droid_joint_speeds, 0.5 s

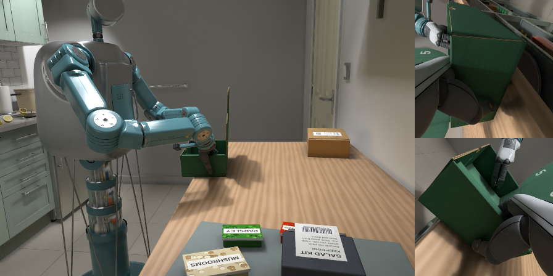R joints 43 38 -51 88 86 -57 -65, 477 -135 875, 16 13 -98, 3 99 13, 3, tips 16 38 121, 24 55 123, 6 57 123. L joints 21 35 -41 109 43 -43 -58, 471 107 875, 63 -2 -77, -4 100 -6, 3, tips 16 -39 122, 23 -56 123, 5 -58 124. Torso joints 362. Base. Camera 585 -1217 1230, -10 97 -21, 99 10 -4

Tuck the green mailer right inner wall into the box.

[-0.21, 0.03, 0.21, -0.06, 0.34, 0.11, -0.42, 1.00, 0.000, -0.002, 0.001, -0.001, -0.003, -0.001, 0.000, -0.004, -0.003, 0.00, 0.00, 0.00, 0.00, 0.00, 0.00, 0.00, 1.00, 0.000, 0.000, 0.000, 0.000, 0.000, 0.000, 0.000, 0.000, 0.000, 0.000, 0.000, 0.000, 0.000]
